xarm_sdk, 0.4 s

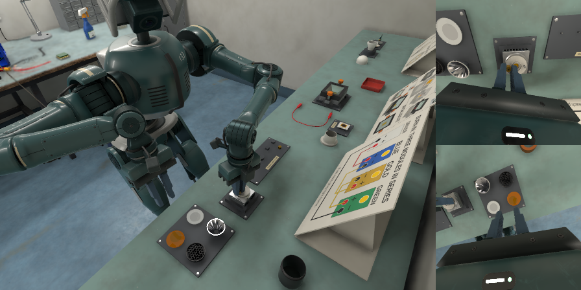R 353 -271 158, 33 -4 -94, -13 -99 -1, 24. L 450 -84 73, 0 0 -100, 28 96 0, 11. Base. Camera 714 -489 671, -48 58 -66, 79 62 -3
right.set_servo_cartesian([353.2, -271.0, 157.8, -179.7, -19.7, -7.6])
right.set_gripper_position(187)
left.set_servo_cartesian([449.5, -83.9, 72.9, -179.8, 0.3, 163.6])
left.set_gripper_position(82)
base.move(0.0, 0.0, 0.0)

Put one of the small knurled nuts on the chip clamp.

right.set_servo_cartesian([353.2, -271.1, 157.8, -179.7, -19.7, -7.6])
left.set_servo_cartesian([449.3, -84.1, 71.8, -179.3, 0.2, 142.5])
left.set_gripper_position(55)
base.move(-0.2, -0.3, 0.0)
